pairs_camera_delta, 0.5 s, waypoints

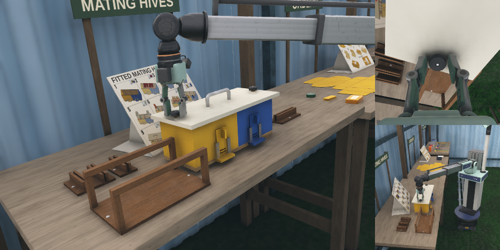R -35 -41 881, 10 95 31, 90 5 -43, 37. Camera 408, -10 -95 -31

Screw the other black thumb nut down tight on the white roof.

position x=+0 y=+0 z=+0 rotation rx=-7.5 ry=-73.5 rz=-24.2
